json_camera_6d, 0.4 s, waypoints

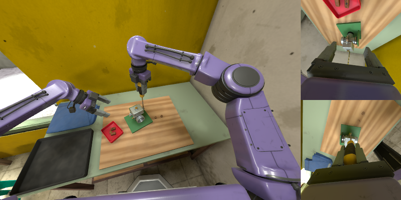R -47 -52 535, 0 67 74, 79 45 -42, 30. L -240 44 558, 63 42 66, -21 -72 66, 85. Base. Camera 641, 0 -67 -74
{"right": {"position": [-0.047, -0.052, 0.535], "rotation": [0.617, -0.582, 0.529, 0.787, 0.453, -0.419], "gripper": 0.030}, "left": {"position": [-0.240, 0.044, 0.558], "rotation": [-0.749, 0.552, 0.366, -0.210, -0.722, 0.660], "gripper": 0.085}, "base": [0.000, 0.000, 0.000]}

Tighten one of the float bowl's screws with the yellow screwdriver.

{"right": {"position": [-0.046, -0.052, 0.535], "rotation": [-0.409, -0.670, 0.620, 0.912, -0.305, 0.273], "gripper": 0.000}, "left": {"position": [-0.240, 0.044, 0.557], "rotation": [-0.749, 0.552, 0.366, -0.210, -0.722, 0.660], "gripper": 0.085}, "base": [0.000, 0.000, 0.000]}
